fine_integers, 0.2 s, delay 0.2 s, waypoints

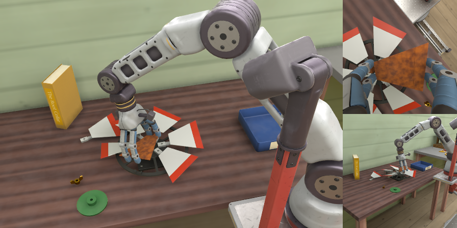R 613 433 151, -17 -21 -96, -78 63 0, 110, tips 19 -63 147, 18 63 147, -18 63 147, -18 -63 148. Base. Camera -147 470 884, 77 -13 -63, -20 -98 -4
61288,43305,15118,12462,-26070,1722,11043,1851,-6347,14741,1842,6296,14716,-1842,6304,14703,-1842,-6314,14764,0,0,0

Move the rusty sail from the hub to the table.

63652,38723,16329,8936,-27630,875,9602,1851,-6055,14799,1842,5869,14792,-1842,5810,14873,-1842,-5706,14838,-5,-5,-2
